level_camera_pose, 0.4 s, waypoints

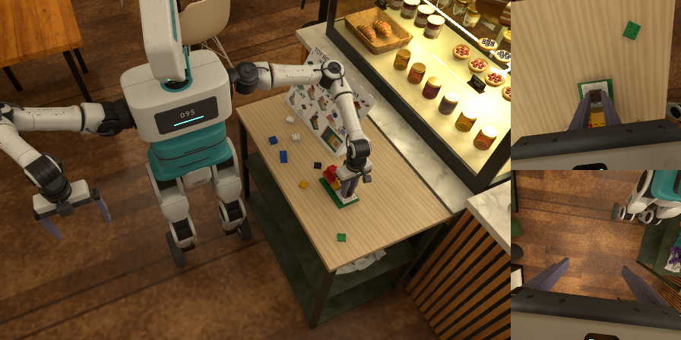R -507 997 559, 0 100 0, 92 0 39, 128. L 334 1305 872, 0 100 0, -90 0 -43, 25. Base. Camera 2146, -1 80 60, 100 2 0
R373749390500600500592500539128 L584826468500600500410500457025 B500500500

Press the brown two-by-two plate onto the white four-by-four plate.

R374749390500600500592500539128 L584826468500600500410500457038
